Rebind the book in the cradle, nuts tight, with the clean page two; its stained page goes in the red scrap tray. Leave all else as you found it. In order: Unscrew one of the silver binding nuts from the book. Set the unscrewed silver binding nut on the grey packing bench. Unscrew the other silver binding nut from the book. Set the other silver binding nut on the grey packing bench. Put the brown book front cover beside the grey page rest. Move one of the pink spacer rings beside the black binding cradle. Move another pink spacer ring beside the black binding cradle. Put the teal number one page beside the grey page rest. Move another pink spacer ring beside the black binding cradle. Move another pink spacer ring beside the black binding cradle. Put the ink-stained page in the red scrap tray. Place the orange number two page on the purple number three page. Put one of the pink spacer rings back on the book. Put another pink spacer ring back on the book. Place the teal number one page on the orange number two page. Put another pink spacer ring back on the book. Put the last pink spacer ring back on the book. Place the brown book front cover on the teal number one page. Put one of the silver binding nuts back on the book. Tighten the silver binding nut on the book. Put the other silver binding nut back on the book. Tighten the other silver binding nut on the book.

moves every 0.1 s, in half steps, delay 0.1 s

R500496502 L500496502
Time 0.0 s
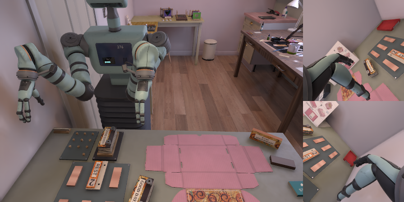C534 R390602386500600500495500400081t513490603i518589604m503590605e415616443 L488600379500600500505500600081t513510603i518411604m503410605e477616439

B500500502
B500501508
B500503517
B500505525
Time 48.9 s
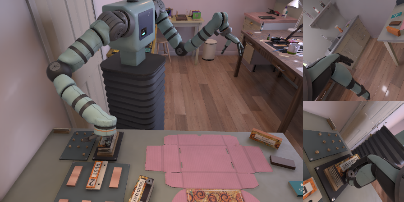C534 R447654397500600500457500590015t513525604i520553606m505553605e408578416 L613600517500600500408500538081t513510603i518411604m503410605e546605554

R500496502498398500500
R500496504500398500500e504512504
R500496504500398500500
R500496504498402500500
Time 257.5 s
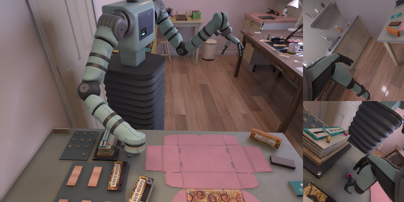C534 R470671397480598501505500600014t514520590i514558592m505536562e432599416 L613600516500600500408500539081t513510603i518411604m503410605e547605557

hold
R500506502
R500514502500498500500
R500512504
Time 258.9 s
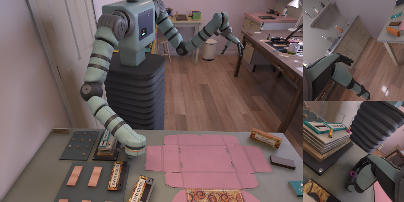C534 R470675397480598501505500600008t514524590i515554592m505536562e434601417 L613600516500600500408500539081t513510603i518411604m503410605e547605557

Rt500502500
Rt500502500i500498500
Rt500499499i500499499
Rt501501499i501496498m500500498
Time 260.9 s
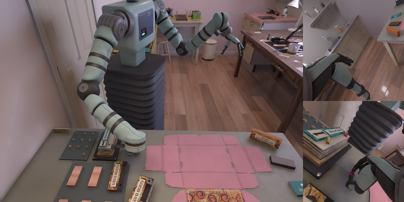C534 R470668397479598501505500600005t515526590i516549592m505537554e430596414 L613600516500600500408500539081t513510603i518411604m503410605e547605557

R490418502
R462424503e446450489
R430442505e432454505
R410466504e430462517
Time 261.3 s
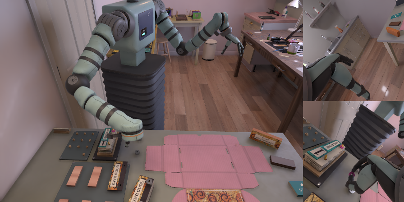C534 R465653397479598501505500600005t515526590i516549592m505537554e418586412 L613600516500600500408500539081t513510603i518411604m503410605e547605557

R408488506
R430506505
R458518503
R482516504
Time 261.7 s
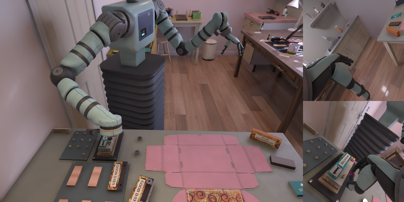C534 R448652398479598501506500600005t515526590i516549592m505537554e409583417 L612600516500600500408500539081t513510603i518411604m503410605e547605557

R496508502
R500502502
hold
hold
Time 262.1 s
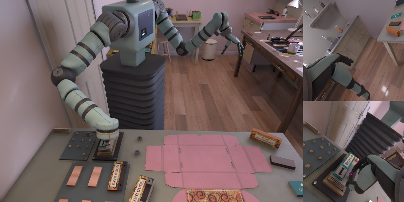C534 R447655398479598501505500600005t515526590i516549592m505537554e409584418 L613600516500600500408500539081t513510603i518411604m503410605e547605557

hold
R500500502
R500504502
R500506502500498498500
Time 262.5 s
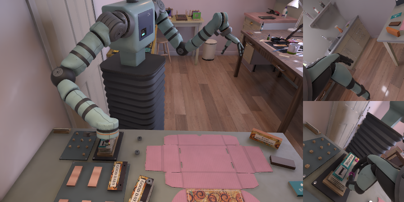C534 R447655398479598501505500600005t515526590i516549592m505537554e409584418 L613600516500600500408500539081t513510603i518411604m503410605e547605557

R500504502
R500504502
R498506504
R498506504
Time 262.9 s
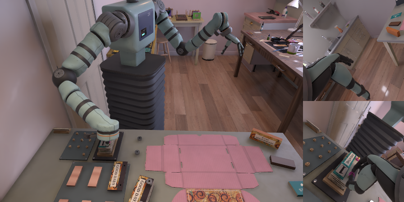C534 R447657398480598501505499600005t515526590i516549592m505537554e410586419 L613600516500600500408500539081t513510603i518411604m503410605e547605557

R500508502
R500508502
R500506502
R498504502
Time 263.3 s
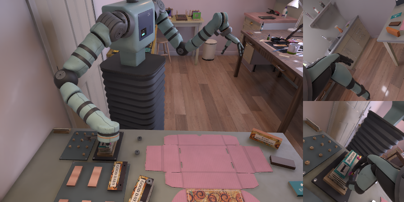C534 R447659398480598501505500600005t515526590i516549592m505537554e411588419 L613600516500600500408500539081t513510603i518411604m503410605e547605557

R498502502t501503499
Rt500501500i500499500
Rt500499500i500501500
Rt500498500i500502500
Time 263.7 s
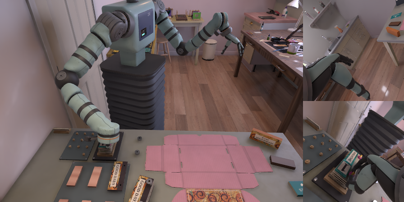C534 R447660398480598501505500600005t515526591i516549592m505537554e411588419 L613600516500600500408500539081t513510603i518411604m503410605e547605557

Rt500498500i500503500
Rt500497500i500505500m500500501
Rt499494500i499508499m500499504
Rt499497500m500500505
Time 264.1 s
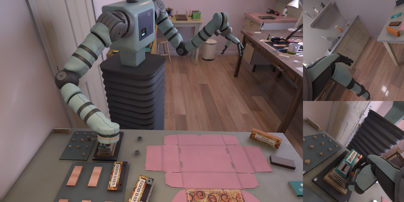C534 R447660398480598501505500600010t515523590i516553592m505537555e411588419 L613600516500600500408500539081t513510603i518411604m503410605e547605557

Rm500500505
Rm500500504
Ri499500500m500500503
Rm500500502
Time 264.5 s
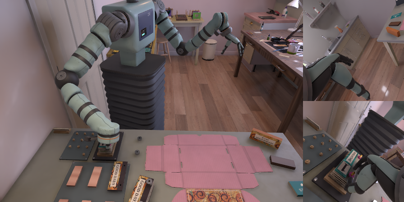C534 R447660398480598501505500600015t514520590i515558591m505537561e411588419 L613600516500600500408500539081t513510603i518411604m503410605e547605557

hold
Rm500500501
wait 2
R500484504498500502500
R500466500498504500500
R506450484500524496500
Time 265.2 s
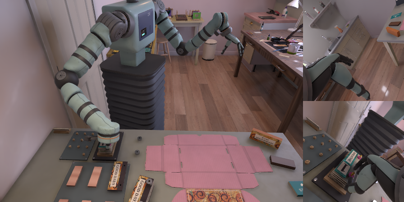C534 R447658398479598501505500600014t514520590i514558591m505537562e409585419 L613600516500600500408500539081t513510603i518411604m503410605e547605557

R515446466500546494500e490474490
R521464448496568492500e498494498
R527484436494584490500e502512506
R527494432494590488500e502520514
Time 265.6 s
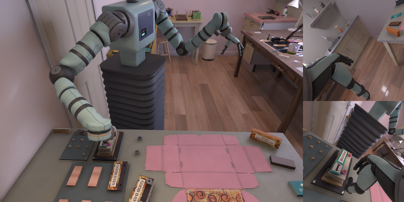C534 R451650389485599506544501590014t514520590i514558591m505537562e408583418 L613600516500600500408500539081t513510603i518411604m503410605e547605557

R527498436490592490500e496526522
R527500438488592492500
R527508438488592494500
R525528444488582496500
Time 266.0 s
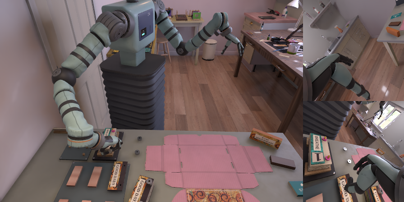C534 R457650374497600506591500541014t514520590i514558591m505537562e408589423 L613600516500600500408500539081t513510603i518411604m503410605e547605557

R521544454488568498500
R513544472490546498500
R506536490494524500500
R502520500496510500500
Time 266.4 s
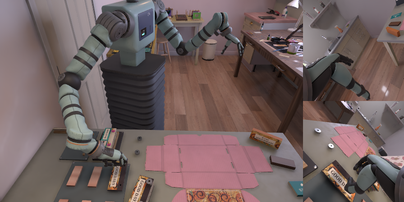C534 R461659365500600501600500498014t514520590i514558591m505537562e411596427 L613600516500600500408500539081t513510603i518411604m503410605e547605557

hold
hold
hold
Rt500500501i500501502
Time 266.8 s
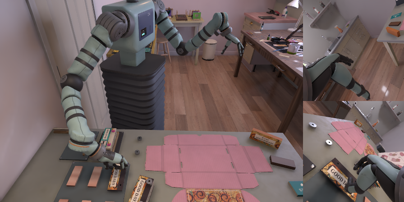C534 R461661365500600500600500496015t514520590i514558591m505537562e411596427 L613600516500600500408500539081t513510603i518411604m503410605e547605557

Rt501495507i500507509m499501510
Rt500484513i501519513m499510527
Rt502474512i504526511m499533540
Rt500474506i504520505m501550532
Rt498483500i504510500m501540516
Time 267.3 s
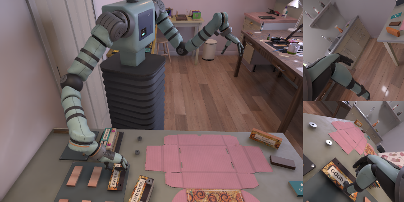C534 R461661365500600500600500496053t515501604i516582606m504553597e411596428 L613600516500600500408500539081t513510603i518411604m503410605e547605557

Ri503504499m501525503
Rm500511500
Rm500506500
Ri501502499
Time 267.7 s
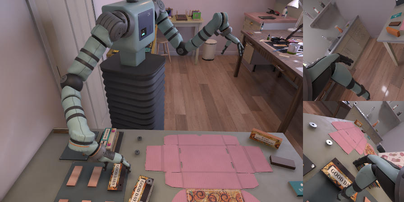C534 R461661365500600500600500496081t513490603i519588605m505588606e411596428 L613600516500600500408500539081t513510603i518411604m503410605e547605557

hold
hold
hold
hold
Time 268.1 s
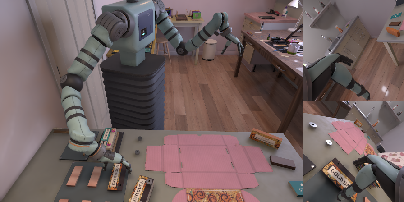C534 R461661365500600500600500496081t512490603i520586605m505590605e411596427 L613600516500600500408500539081t513510603i518411604m503410605e547605557

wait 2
R500502502t500503501i500501500m500499500
R500506502t500509502i500497500m500495500
R500508502
R500508502i500497500m500495500
R500508502i500497500m500495500
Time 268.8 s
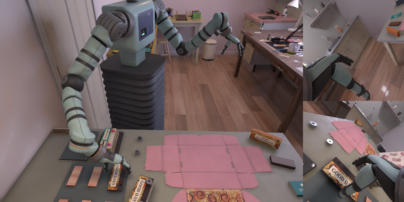C534 R461663365500600500600500496075t513497605i520583606m505585605e412597427 L613600516500600500408500539081t513510603i518411604m503410605e547605557

R498508502m500495500
R498508502t500502500i500499500m500499500
R500508504t500504500i500499500m500499500
R500512504t501500500i500501500m500499500
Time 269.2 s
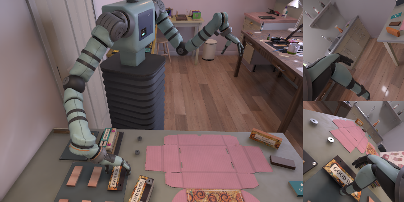C534 R461665365500600500600500496069t512499605i520580606m505581605e413598428 L613600516500600500408500539081t513510603i518411604m503410605e547605557

R500514502t500502500i500499500m500497500
R500508502500500500500t500498500m500499500
R500504502
hold
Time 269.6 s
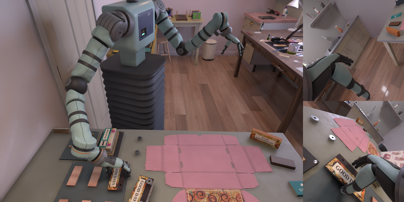C534 R461668365500600500600500496067t513500605i520580606m505580605e415600427 L613600516500600500408500539081t513510603i518411604m503410605e547605557

hold
Rt500501500i500499500m500497500
R498496502t500504500i500497500m500495500
Ri500497500
Ri500497500m500495500
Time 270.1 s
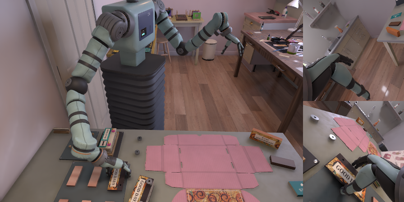C534 R461669365500600500600500496063t513501605i520578606m505577605e415600427 L613600516500600500408500539081t513510603i518411604m503410605e547605557

Rt500503500i500497500m500496500
Rt500503500i500497500
Rt500503500i500497500
Rt500501500i500501500
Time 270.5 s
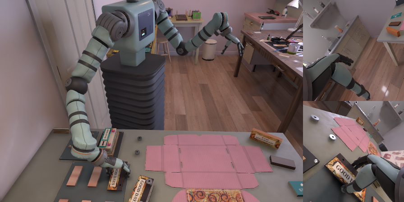C534 R461669365500600500600500496057t513504605i520574606m505573605e415600427 L613600516500600500408500539081t513510603i518411604m503410605e547605557

Rt500502500i500501500m500498500
Rt500503500i501500500m500497500
Ri500499500
R500492502
R500488502i500499500
R498484502
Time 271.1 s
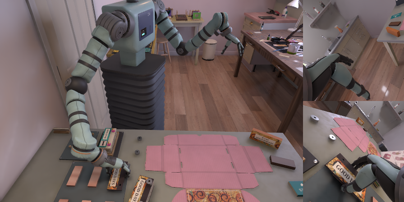C534 R461668365500600500600500496056t513505605i520574606m505573605e415599427 L613600516500600500408500539081t513510603i518411604m503410605e547605557

R498480502
R500478502
R500478504
hold
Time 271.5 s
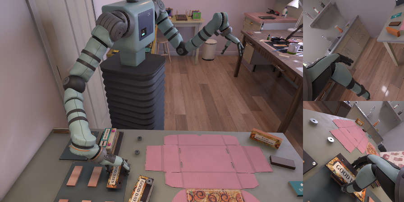C534 R461664365500600500600500496056t513504605i520574606m505573605e412598427 L613600516500600500408500539081t513510603i518411604m503410605e547605557

hold
hold
R500482502
R498464506
